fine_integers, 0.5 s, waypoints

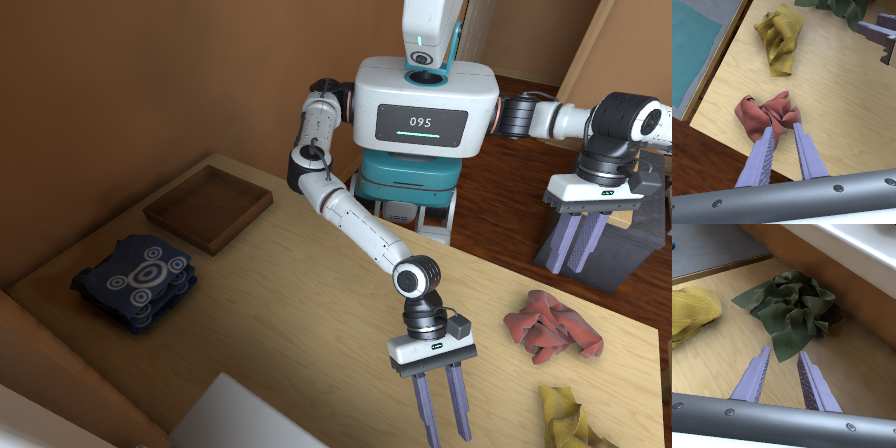R 727 91 61, 66 32 -68, 44 -90 0, 42. L 453 274 201, 25 6 -97, 25 -97 1, 30. Base. Camera 906 -59 690, -69 -13 -71, -18 98 0
72696,9074,6138,-26577,-6166,-11527,4187,45331,27417,20115,-30668,-3829,-4013,2961,0,0,0

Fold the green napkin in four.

75541,10228,3336,-26572,-6151,-11538,3887,45307,27419,20121,-30670,-3828,-4012,2961,-13,0,0
